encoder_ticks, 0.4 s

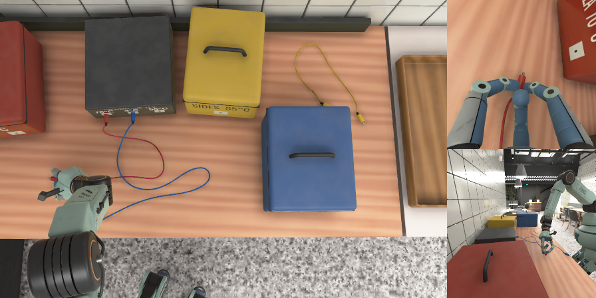R joints -35 44 110 96 36 -70, 327 456 33, -10 72 -69, 97 21 8, 12, tips 0 -12 138, 1 9 145, 18 -11 96. Torso joints 280. Base. Camera 414 -34 1192, 17 6 -98, 41 -91 2
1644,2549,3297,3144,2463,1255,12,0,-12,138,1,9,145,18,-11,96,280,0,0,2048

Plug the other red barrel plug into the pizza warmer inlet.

1612,2525,3297,3141,2411,1339,0,0,-3,132,-4,-5,139,18,-11,95,280,0,0,2048
